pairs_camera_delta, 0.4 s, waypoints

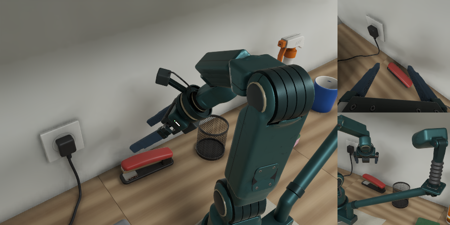R -54 47 701, -66 40 64, 35 -58 73, 80. Camera 641, 1 -78 -63

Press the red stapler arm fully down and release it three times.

done
